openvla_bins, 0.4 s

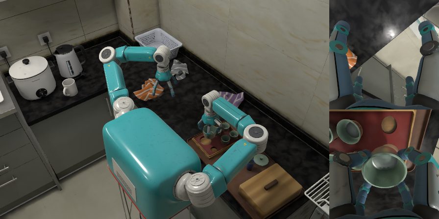R 232 107 1534, 7 72 69, -97 -13 23, 60, tips 0 -36 123, 37 0 123, 0 37 123, -37 0 123. L 1 -114 1596, 7 72 69, 59 53 -61, 126, tips 0 73 123, 73 0 123, 0 -73 123, -73 0 123. Base. Camera 1259, -7 -72 -69

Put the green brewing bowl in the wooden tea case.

117 139 147 128 128 128 92 128 128 128 128 128 128 128 128 128 128 128 128 128 128 128 128 128 128 255 128 128 128 128 128 128 128 128 128 128 128 128 128 128 128
